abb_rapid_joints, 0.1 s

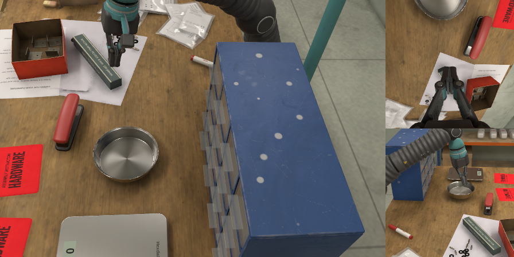R joints 68 18 48 -1 103 -81, 262 -503 175, 6 -19 -98, 22 -95 20, 0. Torso joints 120. Camera 935 -413 770, -61 10 -78, 7 99 7
MoveAbsJ [67.6,17.6,47.6,-1.2,103.2,-81.0], vmax, fine, tool0;
g_MoveTo 0.0;
Set_torso [120.4];

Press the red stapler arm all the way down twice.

MoveAbsJ [67.6,17.5,47.7,-1.2,103.2,-81.0], vmax, fine, tool0;
g_MoveTo 0.1;
